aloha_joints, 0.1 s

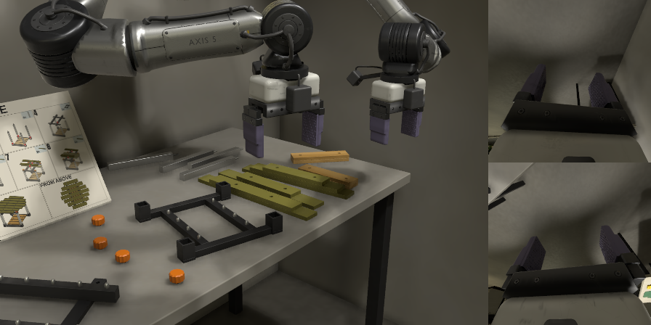R joints 51 35 -66 105 60 -97 62, 477 -151 1050, 0 0 -100, 0 100 0, 94. L joints 28 33 -51 115 43 -104 60, 403 159 994, 1 0 -100, -5 100 0, 74. Torso joints 535. Base. Camera 1157 -610 1317, -81 47 -35, 50 87 -1
[0.483, 0.574, -0.888, 1.999, 0.744, -1.810, 1.048, 0.78, 0.888, 0.610, -1.154, 1.840, 1.039, -1.692, 1.079, 1.00, 0.535, 0.000, 0.000, 0.000]

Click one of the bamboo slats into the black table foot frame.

[0.364, 0.647, -0.926, 2.116, 0.687, -1.760, 1.154, 0.55, 0.888, 0.609, -1.155, 1.839, 1.038, -1.692, 1.079, 1.00, 0.536, 0.000, 0.000, 0.000]
